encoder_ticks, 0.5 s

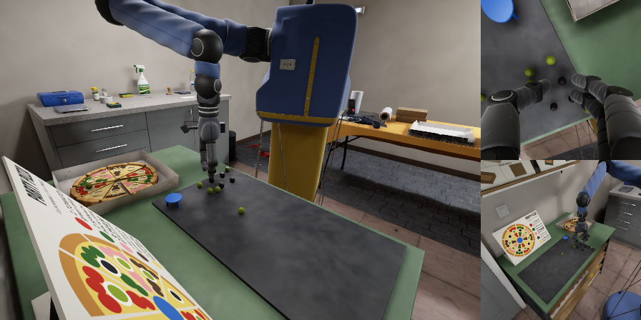R joints 105 42 -115 126 -72 -1 -44, 603 -195 64, 1 0 -100, -81 -59 -1, 34, tips 0 -29 176, 15 27 178, -15 27 178. Torso joints 696. Base. Camera 1193 135 394, -85 -32 -41, -36 93 2
3245,2524,737,3485,1233,2040,1548,34,0,-29,176,15,27,178,-15,27,178,696,0,0,2048

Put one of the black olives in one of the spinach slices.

3233,2520,736,3481,1238,2035,1554,32,0,-27,176,15,26,178,-15,25,178,696,0,0,2048
